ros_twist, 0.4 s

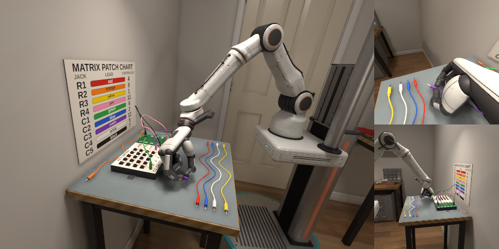R 580 364 24, -33 38 -87, 77 64 -1, 0, tips 25 52 152, 27 77 155, 9 64 87, -14 61 78, -31 60 71. Base. Camera 587 861 413, 0 -94 -34, -100 -3 9

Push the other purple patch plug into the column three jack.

twist: {linear: {x: 0.001, y: 0.002, z: 0.004}, angular: {x: 0.00, y: 0.00, z: 0.00}}
gripper: {position: 0.000}
thumb: {thumb_x: 0.001, thumb_y: 0.009, thumb_z: -0.002}
index: {index_x: 0.002, index_y: -0.008, index_z: 0.000}
middle: {middle_x: 0.000, middle_y: 0.003, middle_z: 0.001}
ring: {ring_x: 0.000, ring_y: 0.000, ring_z: 0.000}
little: {little_x: -0.001, little_y: -0.002, little_z: 0.003}
cmd_vel: {linear: {x: 0.000, y: 0.000}, angular: {z: 0.000}}
